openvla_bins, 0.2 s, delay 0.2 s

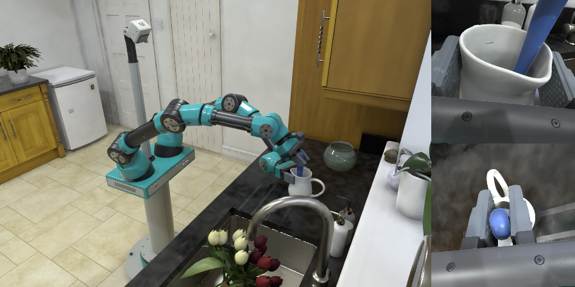R 336 67 1210, 66 75 0, -64 55 -54, 15. L 350 135 1300, 52 24 -82, -85 26 -46, 79. Camera 1748, -3 -89 -46

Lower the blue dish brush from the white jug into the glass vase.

127 108 116 128 128 128 0 128 128 128 128 128 128 188
